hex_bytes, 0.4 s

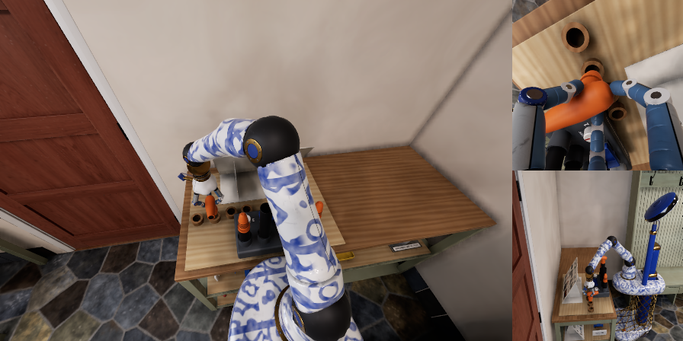R -186 636 436, -1 100 1, 71 0 71, 38, tips 0 -28 146, 23 13 145, -24 13 145. Base. Camera 779, 0 73 69, 100 0 0

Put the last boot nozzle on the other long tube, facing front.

7E18066138037F1475D4C800800800800800800800800800800800800
